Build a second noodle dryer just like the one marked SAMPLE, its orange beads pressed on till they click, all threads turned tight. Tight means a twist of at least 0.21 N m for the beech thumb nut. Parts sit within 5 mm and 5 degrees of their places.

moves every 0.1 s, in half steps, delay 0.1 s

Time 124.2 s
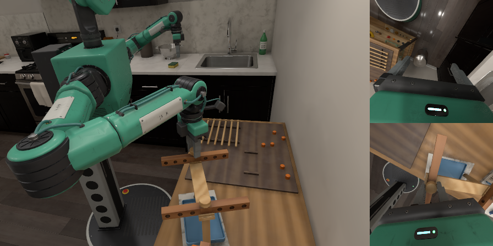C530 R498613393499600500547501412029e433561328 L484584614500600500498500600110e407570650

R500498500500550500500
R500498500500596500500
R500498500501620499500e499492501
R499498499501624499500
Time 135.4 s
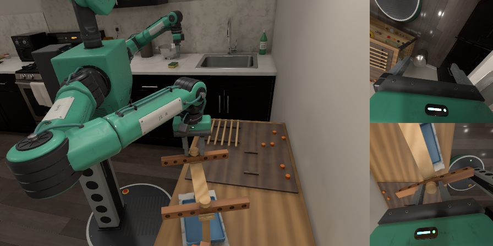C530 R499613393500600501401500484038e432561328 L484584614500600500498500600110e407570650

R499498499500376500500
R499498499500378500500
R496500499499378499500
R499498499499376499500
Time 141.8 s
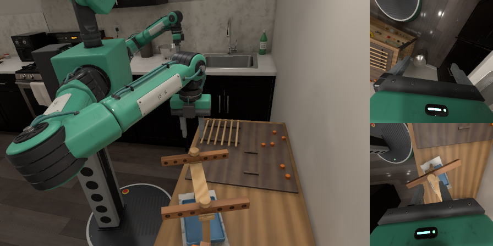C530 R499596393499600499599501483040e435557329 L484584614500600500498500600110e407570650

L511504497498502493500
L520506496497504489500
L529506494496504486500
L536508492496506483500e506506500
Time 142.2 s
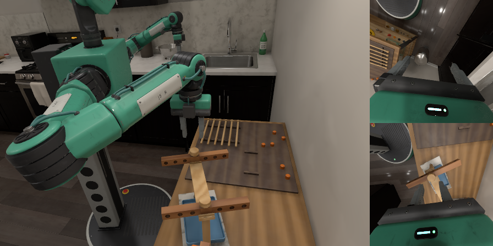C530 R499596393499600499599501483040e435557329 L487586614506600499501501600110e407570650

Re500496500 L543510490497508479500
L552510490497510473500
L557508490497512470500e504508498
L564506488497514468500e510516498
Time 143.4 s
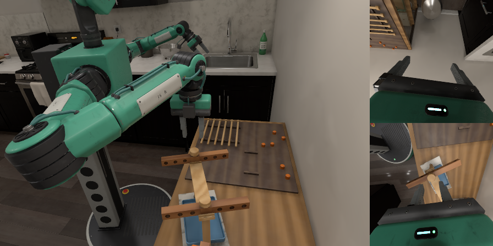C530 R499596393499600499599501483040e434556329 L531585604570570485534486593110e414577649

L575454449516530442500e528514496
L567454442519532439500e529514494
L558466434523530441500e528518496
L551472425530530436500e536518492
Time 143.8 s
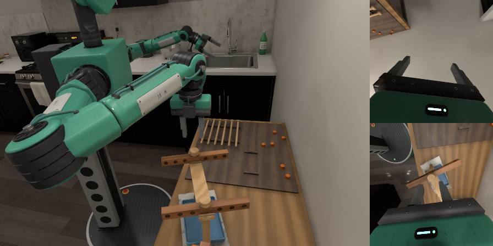C530 R499596393499600499599501483040e434556329 L545577595587544476542462583110e418579648

L546460418541534427500e541522491
L536436417552536418500e545522489
L520416414560536411500e552512487
L502414408563538409500
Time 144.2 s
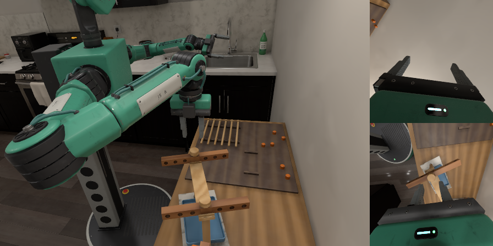C530 R499596393499600499599501483040e434556329 L555569579592507462529422556110e426583646

L483426399565538408500
L467448393567538410500
L453472391567538412500
L443494396566540417500
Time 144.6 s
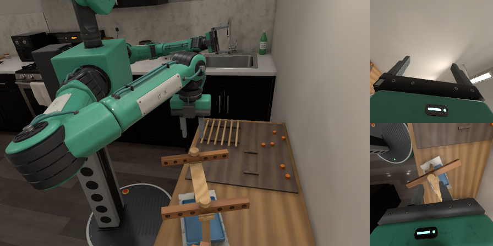C530 R499596393499600499599501483040e434556329 L552554556567475430471405506110e440582643

L439516403563542423500e553480483
L437536414561544428500e549472484
L438550431558544431500e547472483
L440562447556544437500e539470486
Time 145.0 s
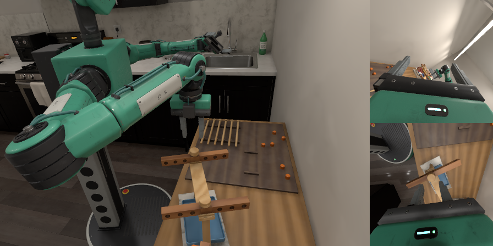C530 R499596393499600499599501483040e434556329 L540559536529486405423438485110e449577640

L446568465552542445500e537470485
L454568480548542452500e535470485
L460568494544540459500e532472485
L466562505542536465500e529472486
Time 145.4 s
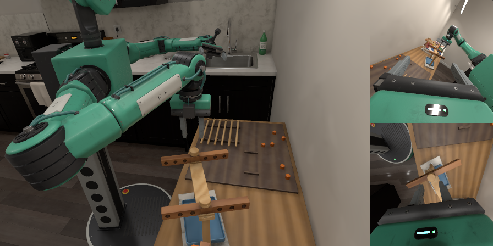C530 R499596393499600499599501483040e434556329 L530573530500516401403477497110e456571637

L472556513537532471500e525474487
L480548517533528475500e521476489
L484540518529524480500e516484491
L487530518523520486500e515484492
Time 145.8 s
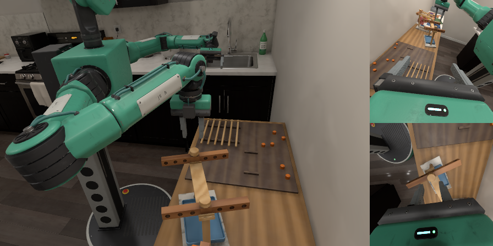C530 R499596393499600500599501483040e434556329 L525585532485542411401496515110e459567635

L490522515516514491500e512488492
L494512510511510494500e508492494
L496504507
L497500503
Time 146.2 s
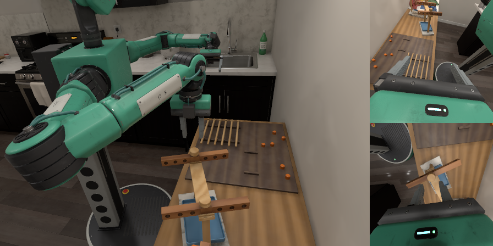C530 R499596393499600500599501483040e434556329 L523589535479553418403500524110e460565634

hold
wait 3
L494498500
hold
hold
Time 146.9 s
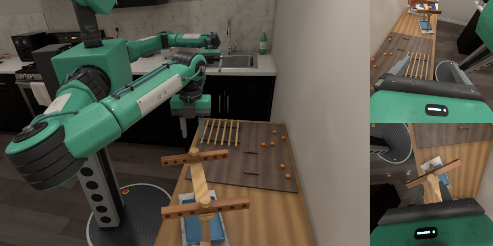C530 R499596393499600500599501483040e434556329 L523589535479553418403500524110e460565635

hold
R522508509496492499490 L497526500500500500460
R546520517489482498500 L497558500500500500460
R571532528481472497500 L499590501500500500460
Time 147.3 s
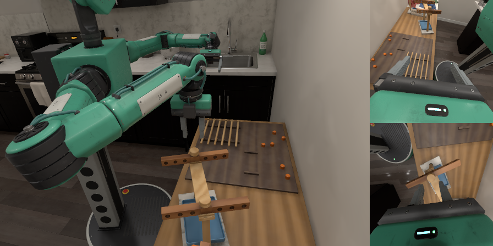C530 R502597394500600497599500487030e440555330 L523593535479553418403500524098e460567635

R587538537477466496500e603478546 L501610501500500500460e508536494
R597542541474460496500e611478559 L499622501500500500460e507540493
R601544539474458496500e610486566 L497626500499500499476e508544491
R601548539474460496500e603496570 L494628500e509550487
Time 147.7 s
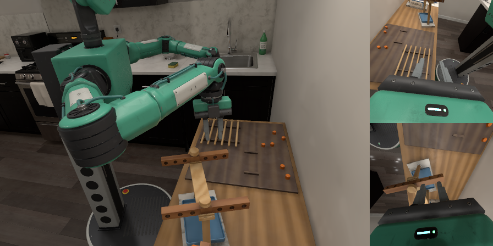C530 R518605400503599483600498509030e456552338 L523613535479553418403499525029e460573634

R600552538476460494500e596502572 L496628499e515548484
R600558538475460492500e585510573 L496622499e516550479
R598564537477462490500e576516571 L497610500
R597568538479462487500e566522567 L497586500
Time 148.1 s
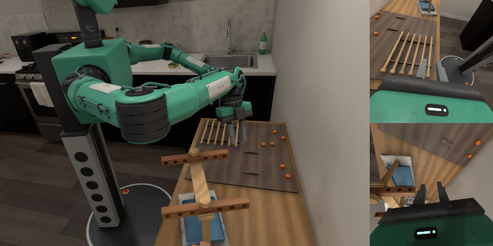C530 R542618409515593467591500541030e480553356 L523643535479552417403500525024e463586630

R597566538482462484500e561530567 L499560499
R597566538482462481500e552534562 L499530499
R597568538483462480500e549536565 L497508500
R596568540485462481500e546538568
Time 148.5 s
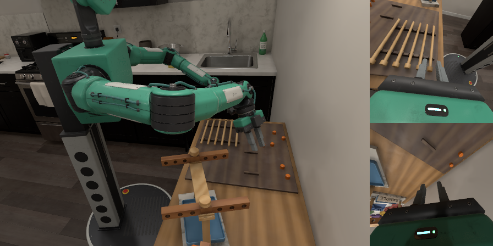C530 R561631415531587461579499561030e489557366 L523654535479552418403500525024e464590628

R596566540483462483500e541542566
R590560537483464483500e536542564 L499498499e503500497
R581556535486468482500e529542561 Le504504496
R562542526491474486500
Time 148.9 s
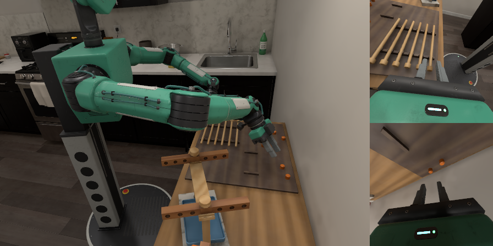C530 R581645424551577462560500580030e498565380 L523654535479553418403500525024e464589628

R544528517492482491500
R520512507497490495500
R506504502
hold
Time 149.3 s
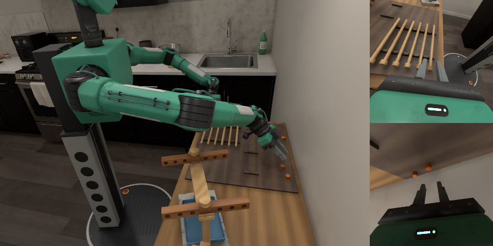C530 R591652428561572465549501587030e501571387 L523655535479553418403500525024e464590628

hold
hold
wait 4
R497510497 L499510499
R497524497 L499524501
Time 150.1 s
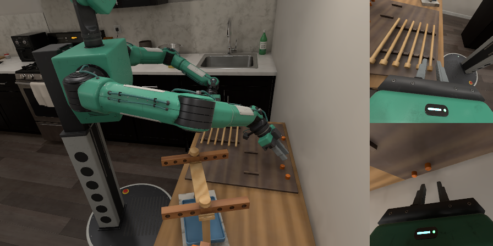C530 R592652428561571466548500588030e501571387 L523655535479553418403500525024e464590628

R497536497 L499534504501498501500
R499540499e505526518 L500536503
R497540497e504524517 L499530501
R499534499e504522517 L497520500501498499500
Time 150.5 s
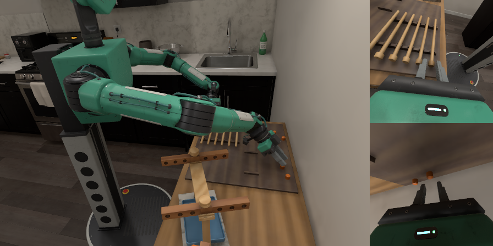C530 R592661428561571466549501587030e501576389 L523663536479553418403499524024e464594626

R497526497 L497508500
R497516497
R497506497 L499498499
hold
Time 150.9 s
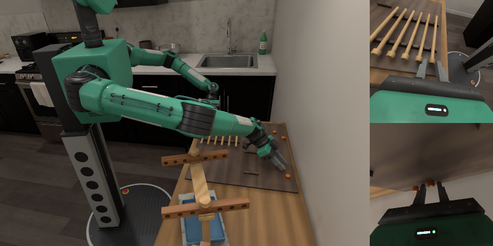C530 R592665427561571466548501588030e501578390 L523664536480554418403500523024e464594627

hold
R499498499499500499470 L499498499500500500476
hold
hold
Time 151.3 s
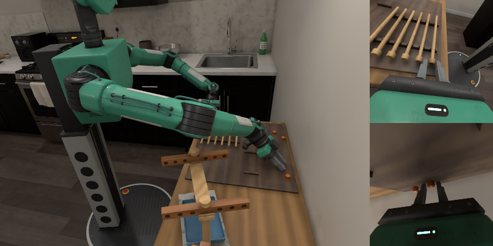C530 R592666427561571465548501588017e501578390 L523664536480553418403500523017e464594626

hold
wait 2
R497486497503500500500 L497484497
R493470493 L495470493
R480456480505504507500 L489456482500498500500
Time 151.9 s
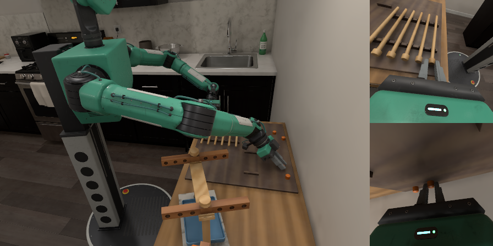C530 R592664427561571466548500588017e501577388 L523662536481554418403499523017e463593627

R465452467508510512500 L481452467500496500500
R449448449514514518500e477456442 L474454450500494500500
R434448433518518524500 L468456437500492500500
R423448421520522529500 L463458427500492500500
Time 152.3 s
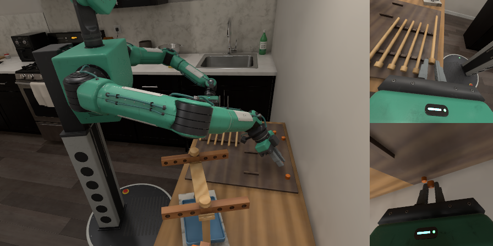C530 R583654419552579467555499584017e495568375 L519653528483554417402499519017e463589629

R419450417523522531500 L460458424500490500500
R416448417524522530500 L461458423499490499500e521480492
R414446416524524530500e436472422 L460460424499492499500e526476489
R414448419524524530500e432474429 L460460424500492500500e530476484
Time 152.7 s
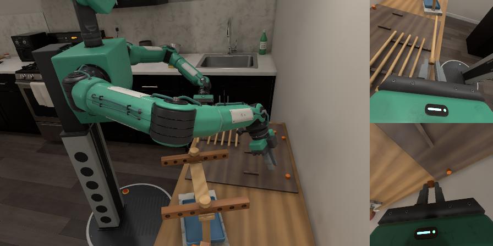C530 R566643403529592475568498574017e481562357 L512645512489554416401500512017e466584628

R417446421526524528500e428480433 L460460427499490501500
R417446421528522525500e424490435 L460460427499490501500
R416444423531522525500 L460460427500492500500
R417442421533524524500 L460458424501492499500
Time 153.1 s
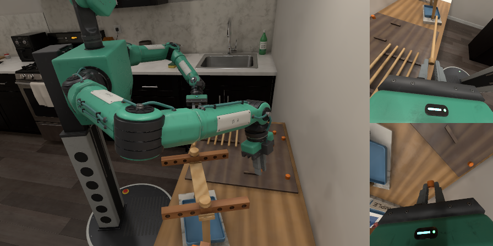C530 R549632387509599491579498561017e464559342 L504637497495553415400499505017e474576622

R419446423531524522500 L462464426500490500500
R431450433527520518500 L466466435500490500500
R440458444524516516500 L469472448
R445460451522514514500 L472474453501496501500e555340366
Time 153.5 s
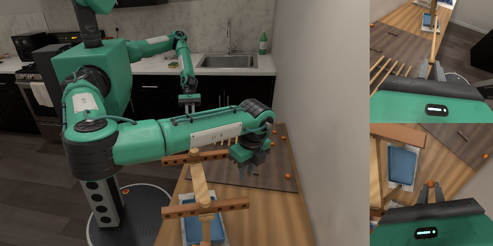C530 R535623374496599510587498549017e451559334 L497630483500553415400500500017e486559611

R437454444525518514500 L468470445501492501500e541348346
R427444432531520514500 L465464437503490500500e522368340
R420442424535522515500 L465464434501490499500e507398354
R419448425536522513500 L465466437500490500500e495424373
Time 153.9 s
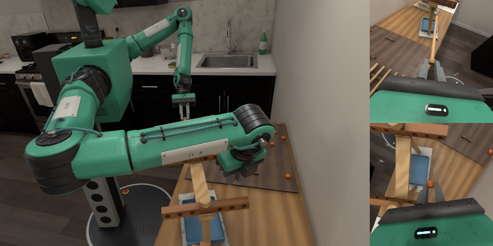C530 R520612359489594533594499535017e432561328 L490623469504554416400499494017e494521572

R423462427536524511500 L473474452500492500500e492450407
R425478428536524511500 L481480467
R431502433533520511500 L491488484499498499500
R440522441527516508500
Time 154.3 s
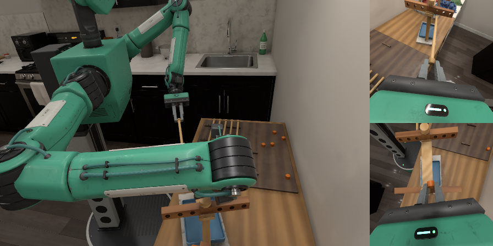C530 R504605343490581558598499518017e416564325 L485618459508554416401499490017e492513558

R454532456522514506500
R469530472513510503500
R484518488506504502500 L496498502
R494506498
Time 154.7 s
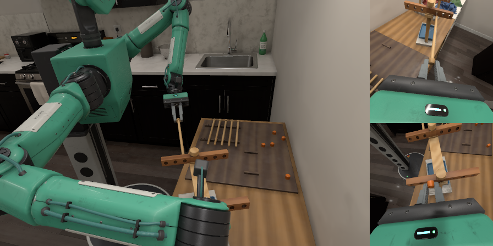C530 R496611335493571570600500510017e411566325 L485618459509554416401499489017e492513558

hold
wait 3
R497496503
R498496506
hold
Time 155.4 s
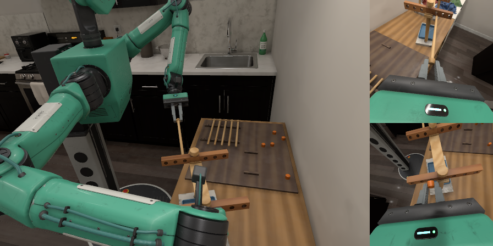C530 R495612335492571570600501510017e411566325 L485618458509554416401499489017e492513557

hold
hold
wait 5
L500496497
L502496491497500500500
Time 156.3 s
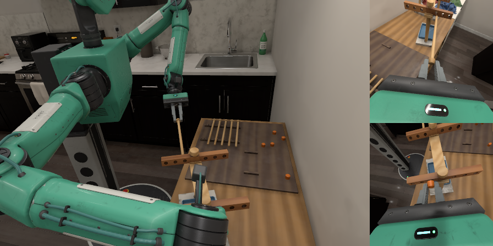C530 R496612335492571570600501510017e411566325 L485618458509554416401499489017e492513557

L505496486
L505496483
L502496483499500499500
L499498483
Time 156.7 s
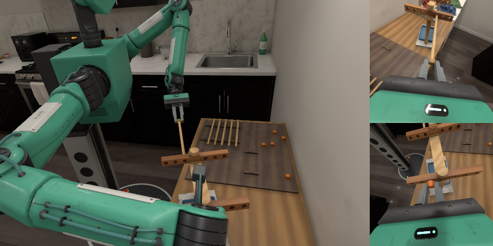C530 R496612335492571570600501510017e411566325 L486617455509553416401499489017e492514555

L498498487
L500498492
hold
hold
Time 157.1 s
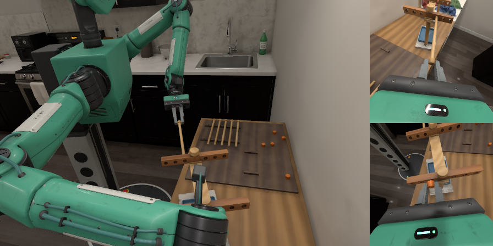C530 R495612335492571570600501510017e411566325 L487617452509553415401499489017e493514553

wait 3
L497498503
hold
hold
L497500503
hold
L497498500
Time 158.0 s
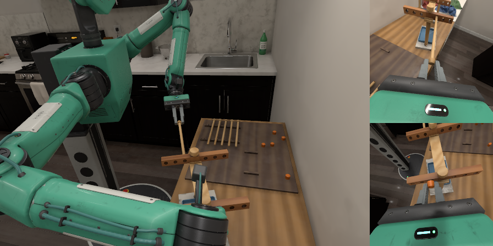C530 R495612335493571570600501510017e411566325 L487618452509552415401499489017e493514553

R499500504 L499498489
R499506504 L500498473
R499510504 L503498452
R499512504 L505498435e498502434
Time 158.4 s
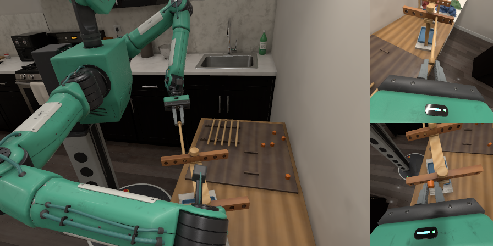C530 R496613335492571570600501510017e411566325 L487617448509552415401499489017e493514548

R498512506 L507500420e495504421
R499512507 L508500413e494508417
R499512507 L507498407e496514424
R498510509 L507498407e502528435
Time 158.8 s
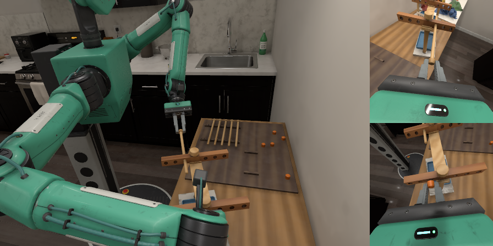C530 R496616336493571570600501510017e412566325 L489618431509553415401499489017e491516531

R496508510 L506498415e502530443
R498508509 L506498425e501530450
R498506506 L502498440e503528463
R498502506 L500496457e503520473
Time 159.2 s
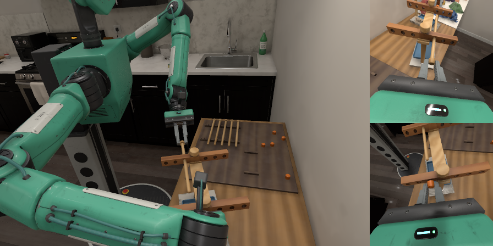C530 R496619337492571570600501510017e412566325 L490618413509553415401499489017e492521521

L502496480e501512484
Le501506496
hold
hold
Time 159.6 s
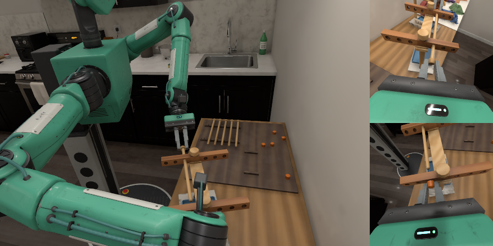C530 R496619338492571570600501510017e411566325 L491618408509552415401499489017e491522519

hold
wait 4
L499498499
R496498502 L498496493503500500500
R496498502503500500500 L499496489
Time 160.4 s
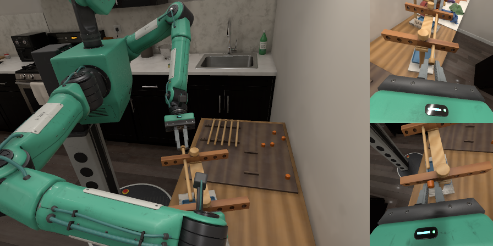C530 R496619338493571570600501510017e411566325 L491617408509553415401499489017e491522518

L499496486503500500500
R497498503500500500500 L499498486
L499496486
L499496489
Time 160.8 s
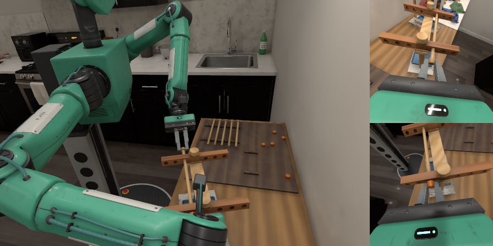C530 R495619338492570571600501510017e411566325 L491617405509554416401499489017e490521516

L501498493
L500498497
hold
hold
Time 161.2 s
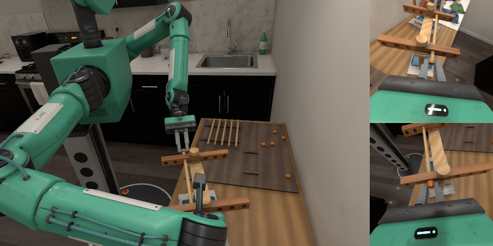C530 R496619338492570571600501510017e411566325 L492617403509554416401499489017e489522515

Le506508502
Le516524512
Le524532521
L499498501e526536525
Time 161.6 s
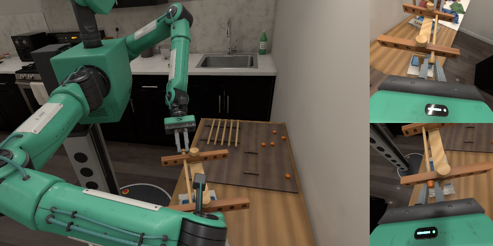C530 R495619338492570571600501510017e411566325 L492617403509554416401499489017e492525517

L496496502500500500500e524540521
Le523538523
Le521538521
Le520540520
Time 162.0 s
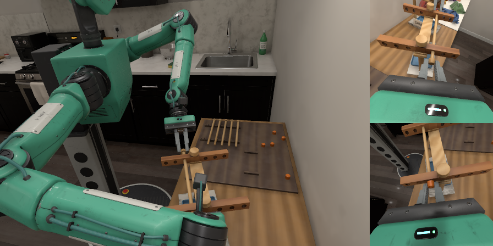C530 R496619338492570571600501510017e411566325 L491617403509555417401499489017e496530521

Le520544520
L497498500e520548520
Le518550519
Le518554524
